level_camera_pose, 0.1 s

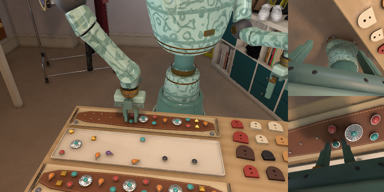R -55 594 704, 0 100 0, 99 0 -13, 28. L 544 527 790, 0 100 0, -88 0 -48, 110. Base. Camera 628, 0 57 82, 100 1 0
R486649426500600500599500487028 L636632448500600500412500452110 B500500500

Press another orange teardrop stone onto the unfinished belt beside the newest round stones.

R486645424500600500599500488036
